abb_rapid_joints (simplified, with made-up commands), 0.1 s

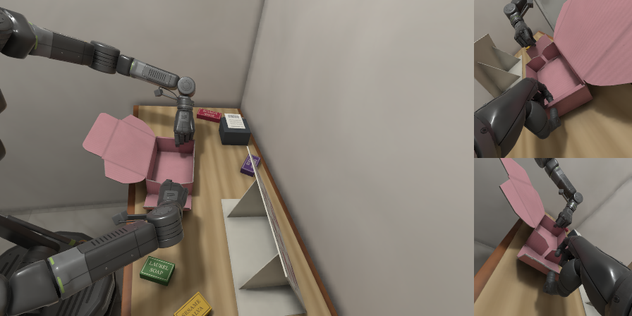R joints 58 21 -70 66 116 -54 -75, 498 25 79, -2 37 -93, -5 93 37, 21, tips 17 23 105, 17 74 107, 6 43 74, -10 40 66, -22 39 60. L joints 51 51 -55 63 108 -76 -86, 484 334 56, -1 -6 -100, -10 99 -6, 1, tips 18 -34 105, 19 -55 108, 7 -45 63, -10 -42 56, -22 -41 51. Torso joints 312. Base. Camera 576 -462 716, 14 75 -65, 98 -2 19
T_ROB_R: MoveAbsJ [58.5,21.4,-69.9,65.7,115.6,-54.4,-74.8], v10, fine, tool0;
T_ROB_R: g_MoveTo 20.9;
T_ROB_R: Set_thumb [16.5,22.6,105.0];
T_ROB_R: Set_index [16.7,73.9,107.1];
T_ROB_R: Set_middle [5.9,43.3,74.3];
T_ROB_R: Set_ring [-10.1,40.3,66.4];
T_ROB_R: Set_little [-21.6,38.9,59.7];
T_ROB_L: MoveAbsJ [51.4,50.8,-55.0,63.2,108.5,-75.9,-85.6], v10, fine, tool0;
T_ROB_L: g_MoveTo 0.9;
T_ROB_L: Set_thumb [18.4,-34.0,105.1];
T_ROB_L: Set_index [19.2,-54.6,107.7];
T_ROB_L: Set_middle [6.8,-45.2,62.9];
T_ROB_L: Set_ring [-10.0,-42.5,56.2];
T_ROB_L: Set_little [-21.7,-41.4,50.9];
Set_torso [312.0];
Set_base [0.0,0.0,0.0];

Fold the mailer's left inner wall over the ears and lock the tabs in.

T_ROB_R: MoveAbsJ [60.0,23.3,-71.7,66.0,113.0,-55.9,-72.7], v150, fine, tool0;
T_ROB_R: g_MoveTo 21.4;
T_ROB_R: Set_thumb [16.6,21.8,105.7];
T_ROB_R: Set_index [16.7,74.0,107.1];
T_ROB_R: Set_middle [5.9,43.3,74.4];
T_ROB_R: Set_ring [-9.4,40.3,65.6];
T_ROB_R: Set_little [-21.3,38.9,59.8];
T_ROB_L: MoveAbsJ [50.8,50.2,-55.3,62.3,108.3,-75.5,-86.4], v80, fine, tool0;
T_ROB_L: g_MoveTo 0.0;
T_ROB_L: Set_thumb [19.4,-44.3,98.4];
T_ROB_L: Set_index [22.7,-35.8,94.9];
T_ROB_L: Set_middle [6.8,-45.2,62.8];
T_ROB_L: Set_ring [-10.1,-42.8,56.1];
T_ROB_L: Set_little [-21.4,-41.4,50.9];
Set_base [0.1,0.0,0.0];
